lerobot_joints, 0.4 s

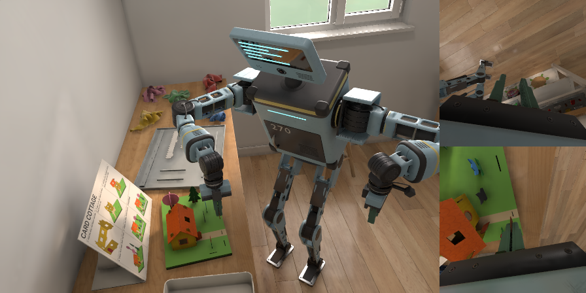R joints 119 25 -101 90 -91 69 19, 559 -71 107, 14 15 -98, -74 68 0, 2. L joints 124 93 -96 132 -89 92 -51, 331 418 152, 0 0 -100, 100 0 0, 30. Torso joints 417. Base. Camera 1228 553 1036, -62 -54 -57, -60 79 -10
{"right_j1.pos": 118.8, "right_j2.pos": 24.7, "right_j3.pos": -101.4, "right_j4.pos": 90.4, "right_j5.pos": -91.0, "right_j6.pos": 68.9, "right_j7.pos": 18.8, "right_grip.pos": 2, "left_j1.pos": 123.8, "left_j2.pos": 93.0, "left_j3.pos": -96.0, "left_j4.pos": 131.8, "left_j5.pos": -89.0, "left_j6.pos": 92.2, "left_j7.pos": -51.2, "left_grip.pos": 27, "t1.pos": 417.4, "forward.pos": 0.0, "left.pos": 0.0, "turn_left.pos": 0.0}

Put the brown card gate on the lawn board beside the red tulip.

{"right_j1.pos": 114.2, "right_j2.pos": 20.9, "right_j3.pos": -102.4, "right_j4.pos": 84.1, "right_j5.pos": -93.7, "right_j6.pos": 65.5, "right_j7.pos": 16.6, "right_grip.pos": 0, "left_j1.pos": 123.8, "left_j2.pos": 93.0, "left_j3.pos": -96.0, "left_j4.pos": 131.8, "left_j5.pos": -89.0, "left_j6.pos": 92.1, "left_j7.pos": -51.2, "left_grip.pos": 27, "t1.pos": 417.4, "forward.pos": 0.0, "left.pos": -0.1, "turn_left.pos": 0.0}
